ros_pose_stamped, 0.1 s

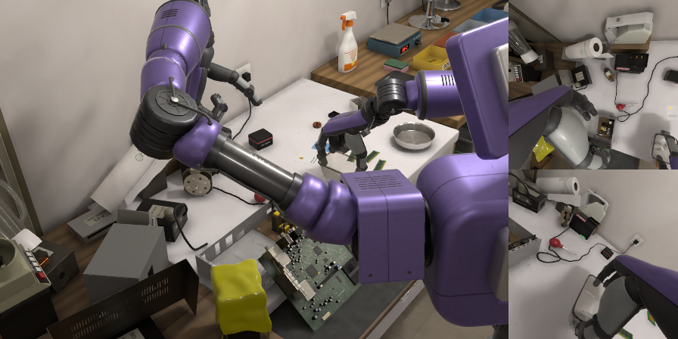R 724 300 70, -1 -1 -100, 71 71 -1, 78, tips 26 11 218, 26 152 219, 11 79 109, -17 74 98, -39 73 89. L 606 625 362, -10 -71 -70, 12 -70 70, 104, tips 26 -17 218, 42 -147 220, 11 -147 219, -17 -71 116, -38 -69 104. Camera -894 619 1236, 82 -2 -58, -6 -100 -5
right_pose: {position: {x: 0.7237, y: 0.2998, z: 0.0696}, orientation: {x: -0.383, y: -0.924, z: 0.005, w: 0.002}}
right_gripper: {position: 0.0778}
right_thumb: {thumb_x: 0.0262, thumb_y: 0.0114, thumb_z: 0.2177}
right_index: {index_x: 0.0260, index_y: 0.1521, index_z: 0.2191}
right_middle: {middle_x: 0.0109, middle_y: 0.0787, middle_z: 0.1094}
right_ring: {ring_x: -0.0173, ring_y: 0.0744, ring_z: 0.0981}
right_little: {little_x: -0.0389, little_y: 0.0731, little_z: 0.0892}
left_pose: {position: {x: 0.6065, y: 0.6245, z: 0.3619}, orientation: {x: 0.921, y: 0.037, z: -0.068, w: 0.383}}
left_gripper: {position: 0.1040}
left_thumb: {thumb_x: 0.0260, thumb_y: -0.0168, thumb_z: 0.2178}
left_index: {index_x: 0.0418, index_y: -0.1468, index_z: 0.2196}
left_middle: {middle_x: 0.0108, middle_y: -0.1471, middle_z: 0.2191}
left_ring: {ring_x: -0.0170, ring_y: -0.0706, ring_z: 0.1156}
left_little: {little_x: -0.0376, little_y: -0.0689, little_z: 0.1045}

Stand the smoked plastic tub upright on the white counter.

right_pose: {position: {x: 0.7232, y: 0.3002, z: 0.0523}, orientation: {x: -0.384, y: -0.923, z: 0.000, w: 0.000}}
right_gripper: {position: 0.0626}
right_thumb: {thumb_x: 0.0267, thumb_y: 0.0187, thumb_z: 0.2185}
right_index: {index_x: 0.0264, index_y: 0.1435, index_z: 0.2194}
right_middle: {middle_x: 0.0110, middle_y: 0.0787, middle_z: 0.1093}
right_ring: {ring_x: -0.0175, ring_y: 0.0748, ring_z: 0.0976}
right_little: {little_x: -0.0382, little_y: 0.0731, little_z: 0.0892}
left_pose: {position: {x: 0.6062, y: 0.6245, z: 0.3618}, orientation: {x: 0.921, y: 0.036, z: -0.069, w: 0.383}}
left_gripper: {position: 0.1045}
left_index: {index_x: 0.0418, index_y: -0.1470, index_z: 0.2197}
left_middle: {middle_x: 0.0108, middle_y: -0.1476, middle_z: 0.2192}
left_little: {little_x: -0.0371, little_y: -0.0689, little_z: 0.1037}
